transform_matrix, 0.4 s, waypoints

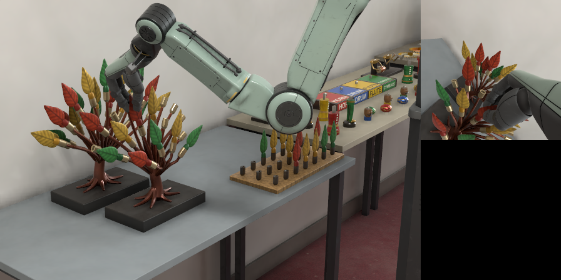R 606 77 306, 0 -35 -94, 99 -12 4, 0, tips 20 46 148, 31 66 150, 8 64 150, -14 51 68. Camera -335 1429 780, 45 -83 -33, -88 -47 -1
matrix: 0.126 0.992 -0.004 0.606 0.928 -0.119 -0.353 0.077 -0.351 0.041 -0.936 0.306; gripper: 0.000; thumb: 0.020 0.046 0.148; index: 0.031 0.066 0.150; middle: 0.008 0.064 0.150; ring: -0.014 0.051 0.068

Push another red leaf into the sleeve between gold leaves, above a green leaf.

matrix: 0.126 0.992 -0.004 0.605 0.928 -0.119 -0.353 0.074 -0.351 0.041 -0.936 0.296; thumb: 0.021 0.055 0.145; index: 0.029 0.061 0.149; middle: 0.007 0.059 0.148
